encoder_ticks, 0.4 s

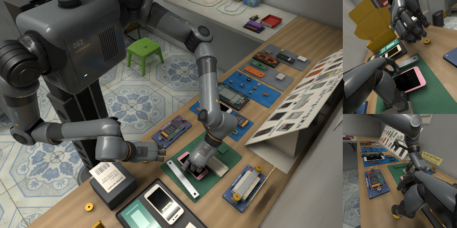R joints -19 13 -20 134 37 -78 2, 369 -67 77, -25 41 -88, 86 52 0, 43, tips 17 17 123, 26 77 124, 6 77 124, -15 77 121. L joints 60 36 -75 82 104 -51 -54, 530 -5 22, -7 0 -100, 12 99 -1, 31, tips 16 -14 110, 27 -79 111, 6 -44 66, -13 -41 58. Torso joints 749. Base. Camera 682 -429 819, -35 57 -75, 84 54 2
1835,2198,1820,3576,2466,1166,2069,43,17,17,123,26,77,124,6,77,124,-15,77,121,2730,2461,1192,2980,3230,1467,1438,31,16,-14,110,27,-79,111,6,-44,66,-13,-41,58,749,0,0,2048

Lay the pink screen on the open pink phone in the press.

1834,2198,1818,3577,2464,1166,2070,44,17,17,123,26,77,124,6,78,124,-16,77,121,2749,2590,1150,3176,3143,1572,1677,16,17,-24,108,26,-70,109,6,-44,64,-13,-42,57,749,0,0,2048
